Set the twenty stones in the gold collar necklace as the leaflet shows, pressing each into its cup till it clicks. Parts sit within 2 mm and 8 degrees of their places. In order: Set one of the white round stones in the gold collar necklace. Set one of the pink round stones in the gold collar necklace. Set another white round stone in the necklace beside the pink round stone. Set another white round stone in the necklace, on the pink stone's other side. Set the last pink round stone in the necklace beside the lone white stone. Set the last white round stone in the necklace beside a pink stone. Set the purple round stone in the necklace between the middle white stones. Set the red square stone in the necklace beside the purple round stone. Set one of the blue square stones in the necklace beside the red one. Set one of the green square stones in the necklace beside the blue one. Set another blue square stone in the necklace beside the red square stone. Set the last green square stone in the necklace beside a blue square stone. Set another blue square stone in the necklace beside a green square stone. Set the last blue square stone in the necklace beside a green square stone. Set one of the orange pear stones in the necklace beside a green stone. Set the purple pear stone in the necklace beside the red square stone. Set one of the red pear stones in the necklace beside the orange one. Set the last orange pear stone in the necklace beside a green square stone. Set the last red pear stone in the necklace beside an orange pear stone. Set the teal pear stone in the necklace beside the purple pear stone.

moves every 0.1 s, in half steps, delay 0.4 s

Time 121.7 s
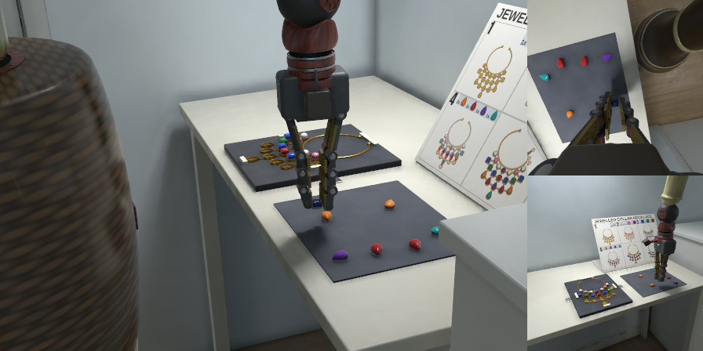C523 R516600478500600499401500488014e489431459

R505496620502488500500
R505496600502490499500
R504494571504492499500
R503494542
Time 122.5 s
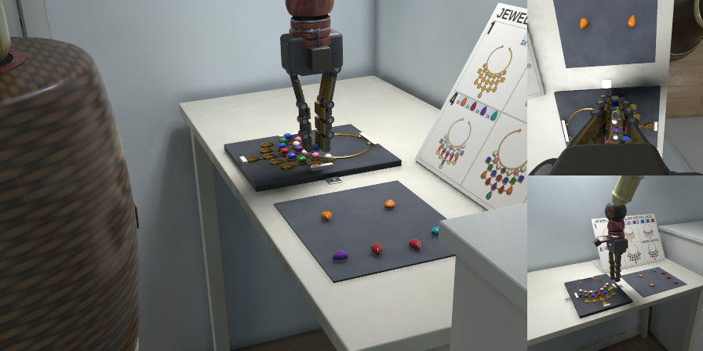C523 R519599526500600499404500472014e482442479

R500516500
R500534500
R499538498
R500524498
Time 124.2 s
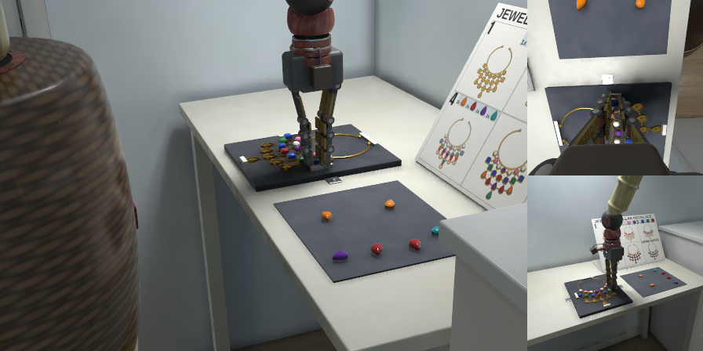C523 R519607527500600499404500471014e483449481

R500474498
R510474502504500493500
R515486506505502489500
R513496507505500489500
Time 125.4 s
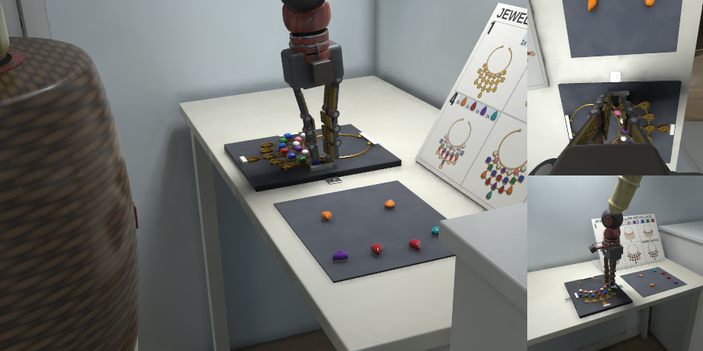C523 R522606528508600502405508471018e482448481

R499480496
R498470481502500500500
R495468460501502502500
R493474433
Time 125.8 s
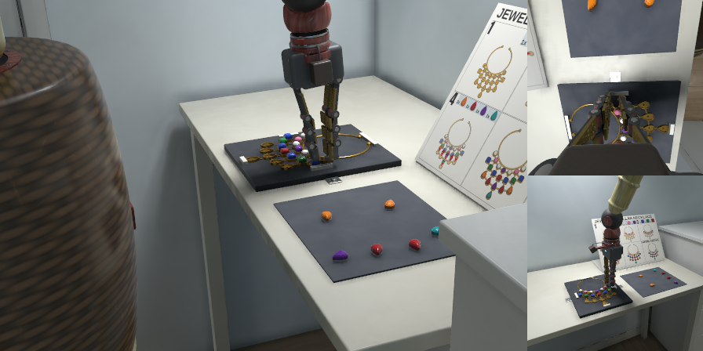C523 R522606528507600502404507471018e482448482

R495482417499504504500
R495492400499504504500
R494498392499504504500
R494502386497504503500
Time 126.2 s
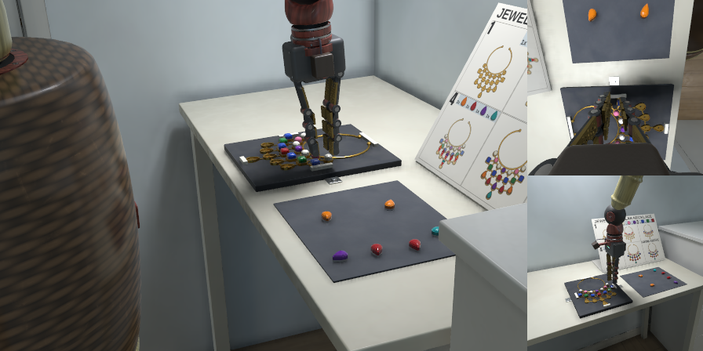C523 R522601522506600502404506472018e482441477

R493506388497504503500
R493510398497504503500
R493512414499504504500
R496512439499502504500
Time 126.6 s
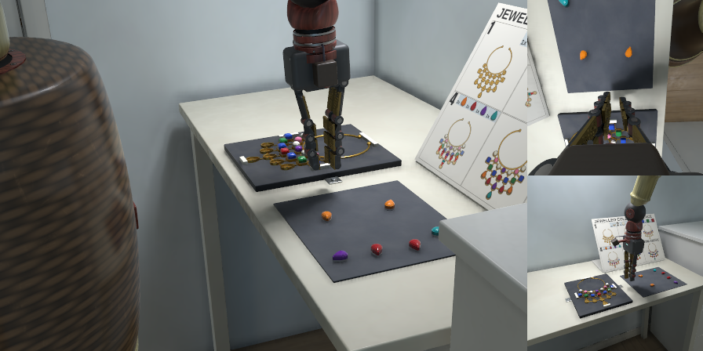C523 R521601501504600502403504475018e486436467

R498508463
R498504481498500501500
hold
hold
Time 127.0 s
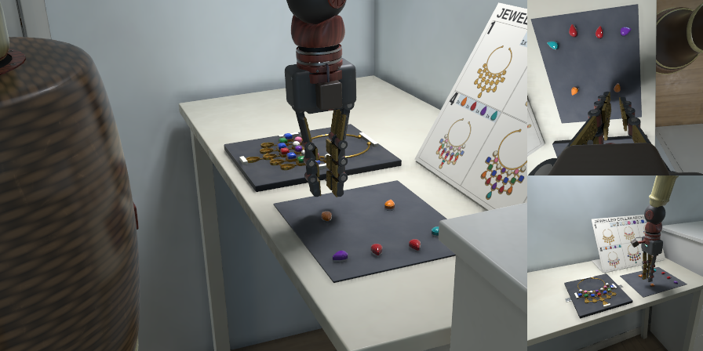C523 R519603483501600501403501477018e491435459

hold
R500506498500496500500
R500516498500492500500
R499522498
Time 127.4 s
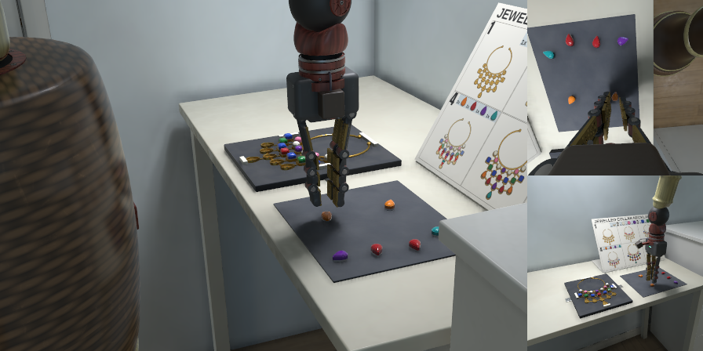C523 R519604481500600500403500477018e492435459

R499520498
R499514498
R499508498
hold
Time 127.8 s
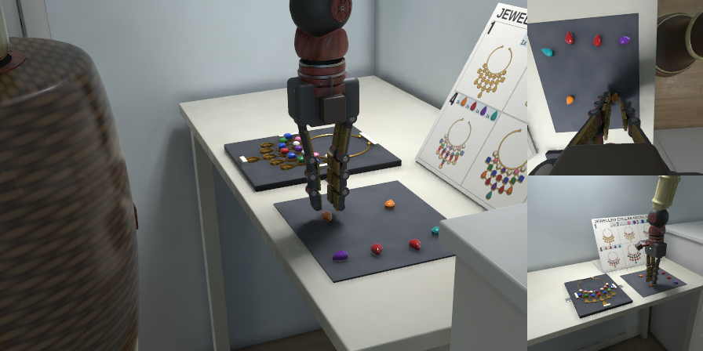C523 R519608481500600500404500474018e493438459

hold
R500496498500500500482
hold
hold
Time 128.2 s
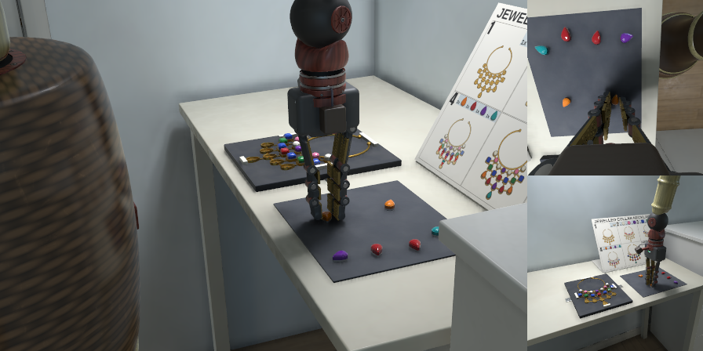C523 R519610481500600500404500474018e493441460

hold
hold
hold
hold
hold
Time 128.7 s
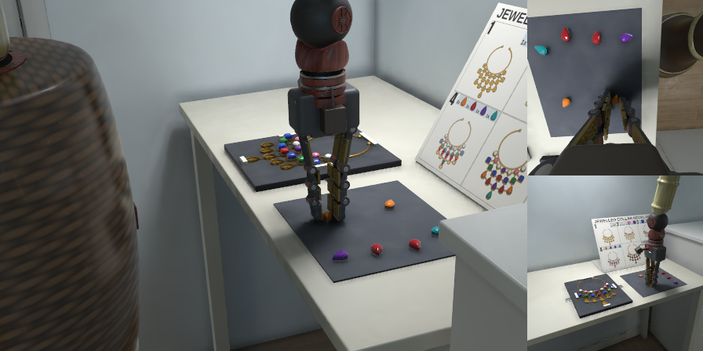C523 R519610481500600500404500474016e494441460

hold
hold
hold
hold
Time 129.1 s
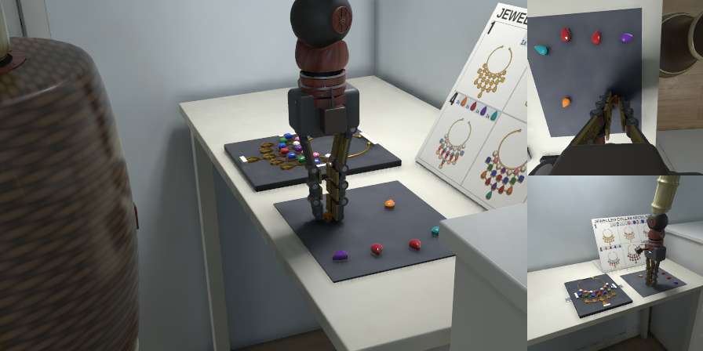C523 R519610481500600500404500474013e494441460

R499480498
R498462500500498500500
R494448515500488500500
R486444532500474500500
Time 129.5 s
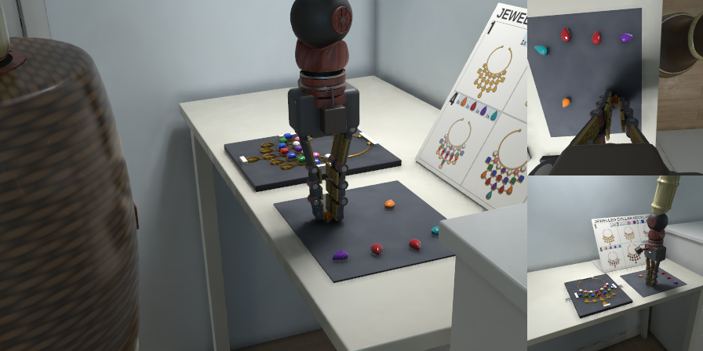C523 R519610481500600500404500474012e494441460

R480452561500456500500
R475464582500440500500
R470478604500428500500
R465488613500420500500
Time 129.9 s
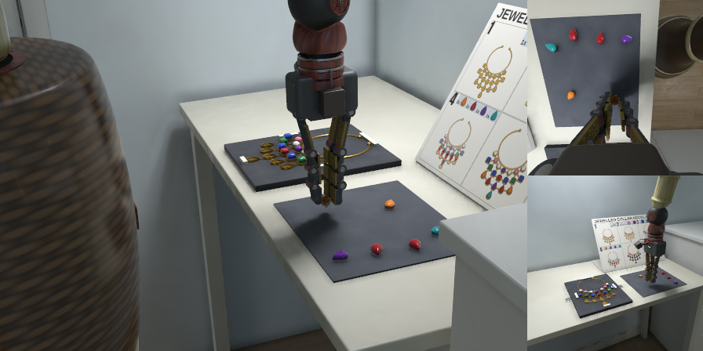C523 R518601484500600500406500465012e489433460

R463494615500416500500
R463494615502416500500
R465494615501416502500
R464496617501416502500
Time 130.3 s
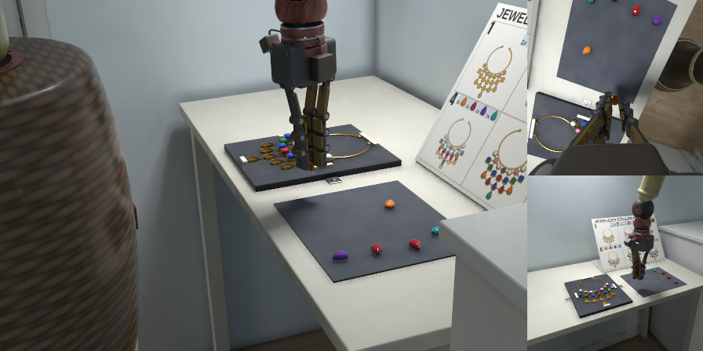C523 R512597504501600499433500426012e481433470

R464496617502416500500
R463496613502418500500
R468494601502426500500
R474496584502438500500
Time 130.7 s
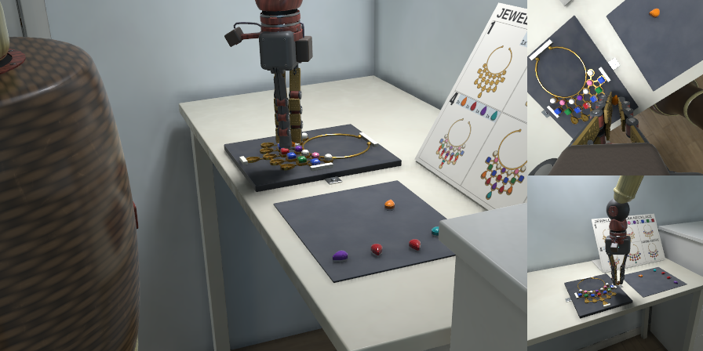C523 R505597529500600499487499401012e474438481

R482496559502456500500
R489496537502472500500
R494496515502486500500
hold
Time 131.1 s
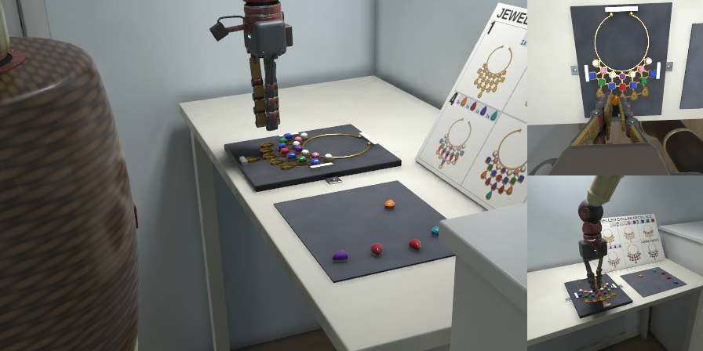C523 R498597552500600499543499410012e468445491

R499496498502500500500
hold
hold
R499514496
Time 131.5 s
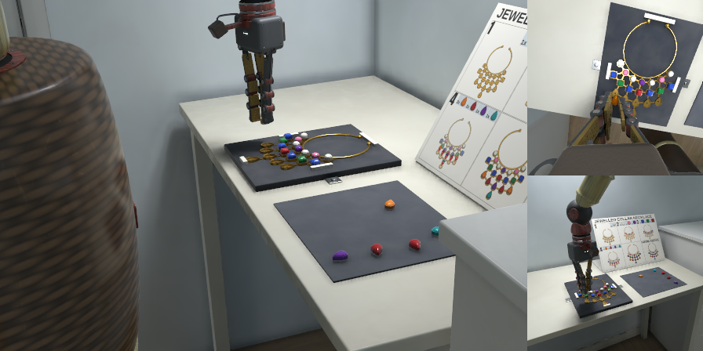C523 R497597556500600499551500414012e466447493

R499530496
R499538496
R500528500
R499522496
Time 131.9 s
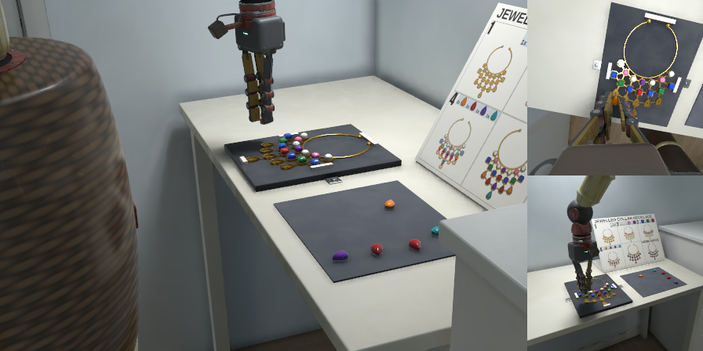C523 R497598556500600500551500414012e467448493

R499516496
R499510498
R499506498
R499504498
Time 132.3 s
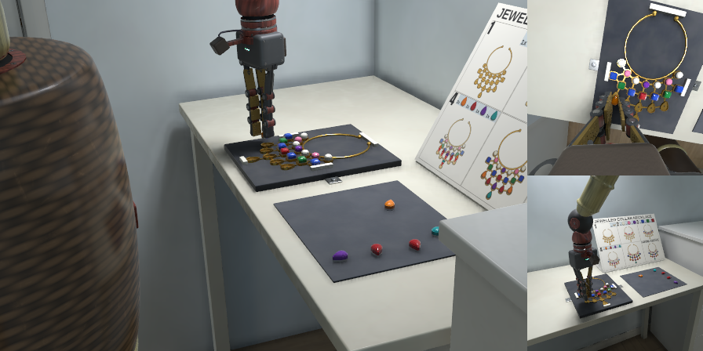C523 R497605555500600500551500414012e468453495

R499502498
R499500498
hold
hold
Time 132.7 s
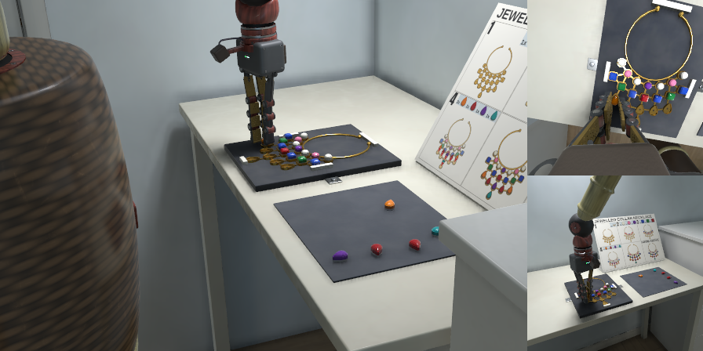C523 R497608555500600500551500414012e468455495

R499510498
R499516498
R499518498
hold
hold
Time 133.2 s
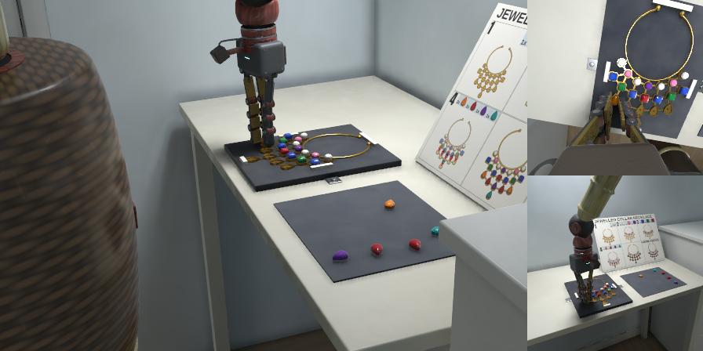C523 R497608555500600500551500414012e468456495

R499508498
R499500498500500500510
R499498496500500498508
hold
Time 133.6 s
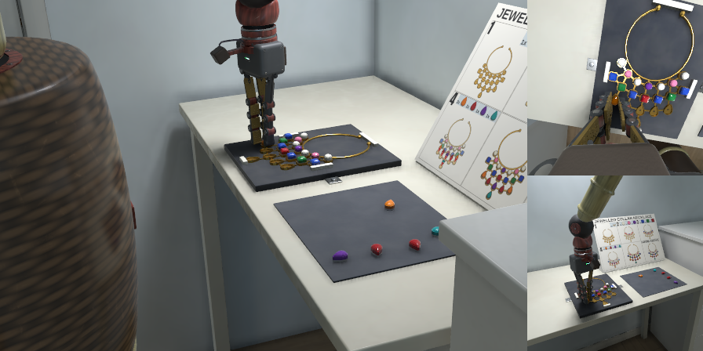C523 R497608555500600500551500414012e468457496

hold
hold
hold
R499492498
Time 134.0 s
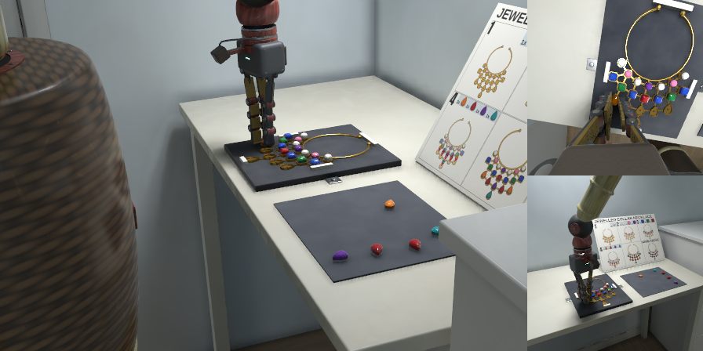C523 R497608555500600499551499414012e468456496

R499480498
R499468494
R503462480
R508468459500502500500
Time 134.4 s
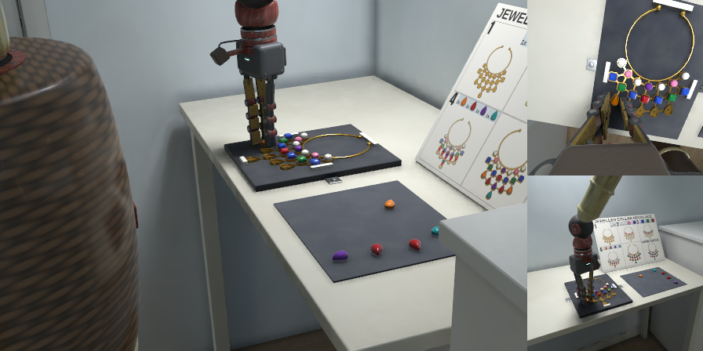C523 R497608555500600500551500414021e468456495

R516476432500504502500
R522484407500506502500
R526490387500508500500
R527494377500510500500
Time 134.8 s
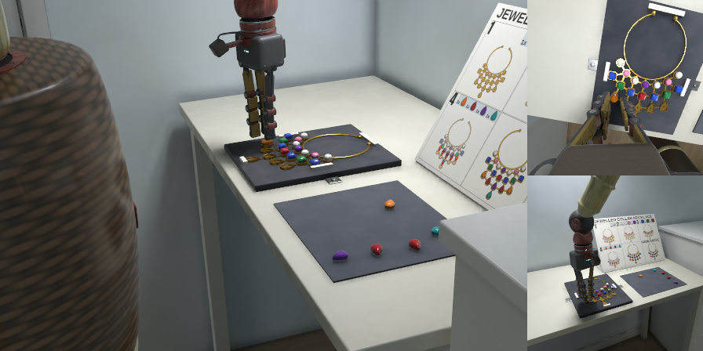C523 R498603553501600500551500414021e468449493

R528496373500510500500
R530498373498510500500
R530498373498510500500
R530498373498508500500
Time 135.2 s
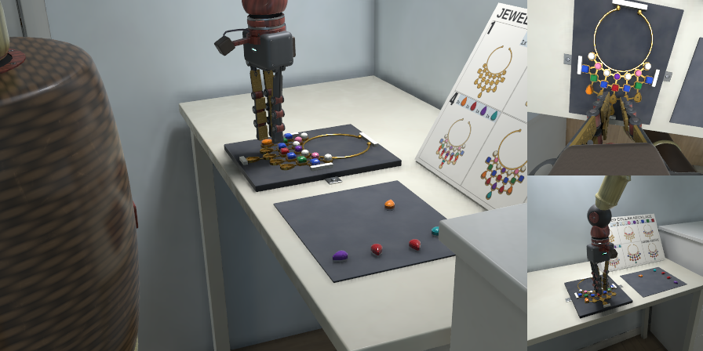C523 R503600531500600501546501411021e473440483

R528498371498508500500
R528496371498510500500
R528498371498510500500
R530500371498510500500
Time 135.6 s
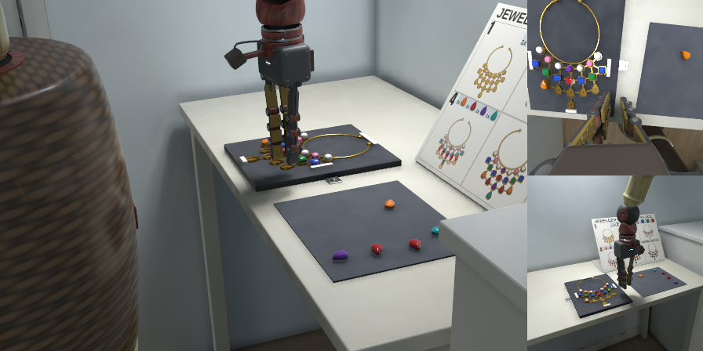C523 R508600508500600501540501408021e481435471

R530504373498510500500
R529506375498508500500
R524510387498508500500
R522512405498506500500
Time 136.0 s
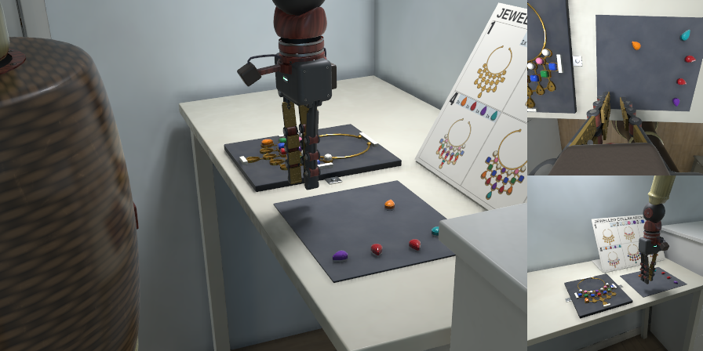C523 R514600482500600501534501406021e489431457

R516510432498504500500
R510508457498504500500
R505504481
hold
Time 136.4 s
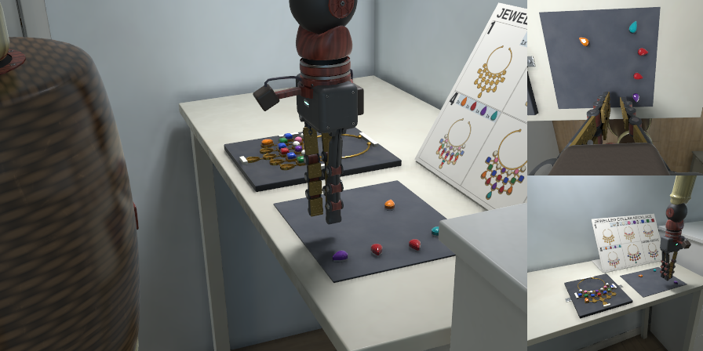C523 R520603456500600501528501404021e497431443

R500498498
hold
hold
hold
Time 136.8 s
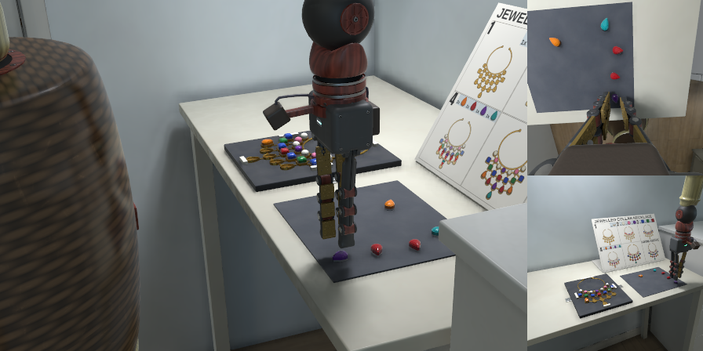C523 R522604451500600500526500404021e499433439

R498506500500512500500
R498518500500522500500
R498524500500520500500
R500520498
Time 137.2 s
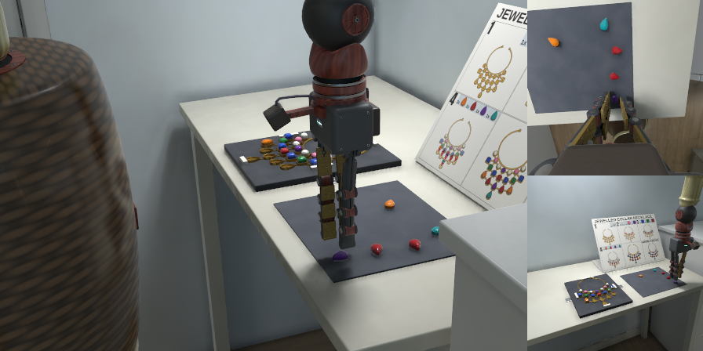C523 R522604451500600500526500404021e499433439

R500512498
R497508497
hold
R499498498
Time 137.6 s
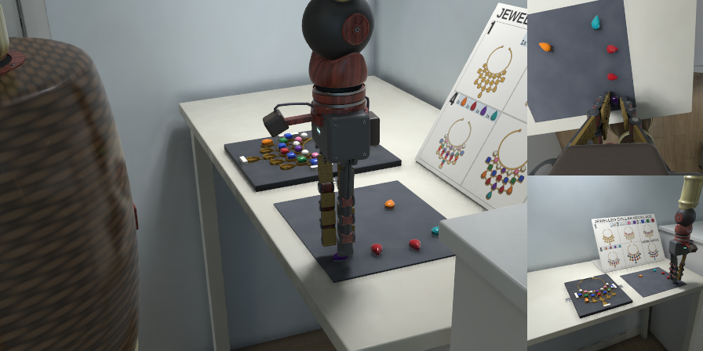C523 R522608451500600500515500401021e501437441

hold
R500498498500500500479
hold
hold
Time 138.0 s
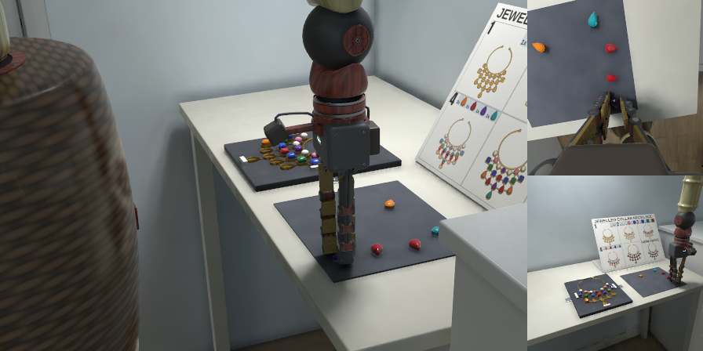C523 R522610451500600500515500401021e501438441

R499496498
hold
hold
hold
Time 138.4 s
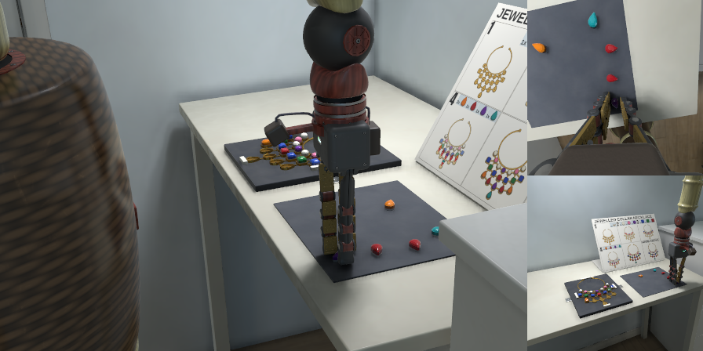C523 R522610451500600500515500401017e501438441

hold
hold
hold
hold
